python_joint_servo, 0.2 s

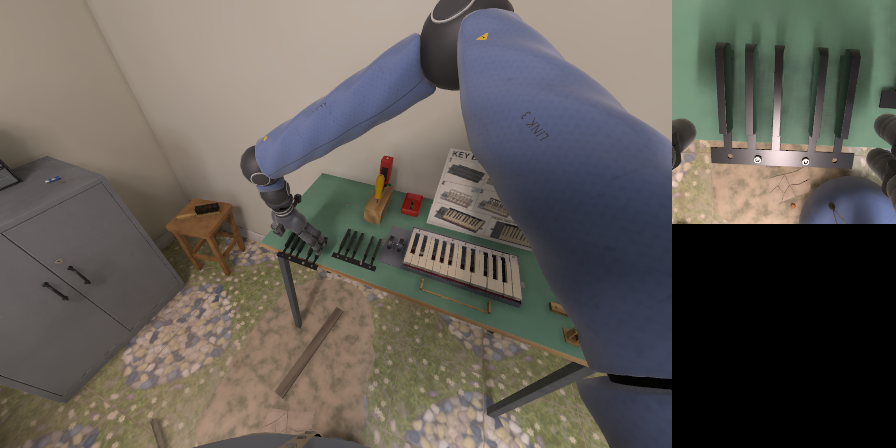R joints 109 -13 -122 94 -60 3 -61, 687 251 68, 25 -6 -97, -24 -97 0, 140, tips 0 -82 177, 15 81 178, -15 81 178. Torso joints 687. Base. Camera 130 8 705, 71 14 -69, 19 -98 -1
arm.servo_j([1.906, -0.226, -2.129, 1.641, -1.056, 0.056, -1.060])
arm.gripper.move(0.140)
arm.move_thumb(0.000, -0.082, 0.177)
arm.move_index(0.015, 0.081, 0.178)
arm.move_middle(-0.015, 0.081, 0.178)
torso.move(0.687)
base.move(0.000, 0.000, 0.000)

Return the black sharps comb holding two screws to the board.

arm.servo_j([1.861, -0.223, -2.133, 1.613, -1.070, 0.034, -1.096])
arm.move_middle(-0.015, 0.082, 0.178)
